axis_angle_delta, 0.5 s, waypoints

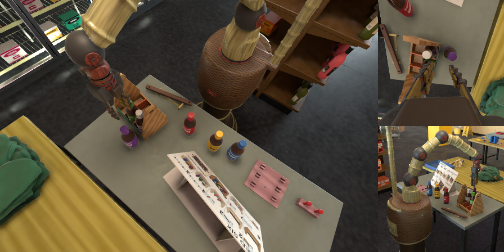R 656 -166 237, -1 0 -100, 99 16 -1, 46. Base. Camera 795 222 812, -39 -22 -89, -60 79 6

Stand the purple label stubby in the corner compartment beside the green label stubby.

position: 3.9 2.9 -2.9; rotation: 0.03 -0.03 1.00 8.9
base: 0.0 0.0 0.0
